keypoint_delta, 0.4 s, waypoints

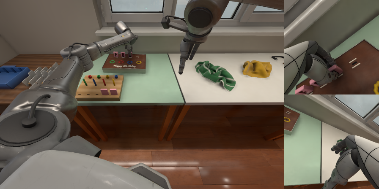R 172 239 397, 0 100 0, 43 0 90, 104, tips 9 -10 133, 25 112 135, 7 113 135, -11 113 131. L -102 412 836, 0 100 0, -4 0 -100, 7, tips 16 -37 134, 26 -61 135, 7 -61 135, -11 -47 60. Base. Camera 485, 0 74 67, 100 0 0

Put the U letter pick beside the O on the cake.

R500500500500500500500500500 L501502500499499495499499504t500501500i500499500m500499500r500500500 B500500500
